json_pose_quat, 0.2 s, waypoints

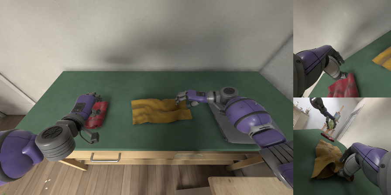R 521 -190 160, 13 51 -85, 23 82 53, 28, tips 16 25 124, 21 67 125, 4 69 125, -13 67 122. L 439 215 259, 56 0 -83, -83 0 -56, 31, tips 15 -23 125, 21 -70 125, 4 -70 125, -12 -71 121. Base. Head 0 49. Camera 144 0 651, 66 0 -75, 0 -100 0
{"right": {"position": [0.521, -0.190, 0.160], "rotation": [0.032, 0.130, 0.953, 0.273], "gripper": 0.028, "thumb": [0.016, 0.025, 0.124], "index": [0.021, 0.067, 0.125], "middle": [0.004, 0.069, 0.125], "ring": [-0.013, 0.067, 0.122]}, "left": {"position": [0.439, 0.215, 0.259], "rotation": [0.206, -0.676, 0.677, -0.208], "gripper": 0.031, "thumb": [0.015, -0.023, 0.125], "index": [0.021, -0.070, 0.125], "middle": [0.004, -0.070, 0.125], "ring": [-0.012, -0.071, 0.121]}, "base": [0.000, 0.000, 0.000], "head": [0.001, 0.851]}

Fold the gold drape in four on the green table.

{"right": {"position": [0.520, -0.192, 0.159], "rotation": [0.038, 0.133, 0.953, 0.269], "gripper": 0.021, "thumb": [0.015, 0.027, 0.124], "index": [0.021, 0.062, 0.125], "middle": [0.004, 0.064, 0.125], "ring": [-0.013, 0.063, 0.122]}, "left": {"rotation": [0.207, -0.674, 0.678, -0.209], "gripper": 0.032, "index": [0.021, -0.069, 0.125], "ring": [-0.012, -0.070, 0.121]}}
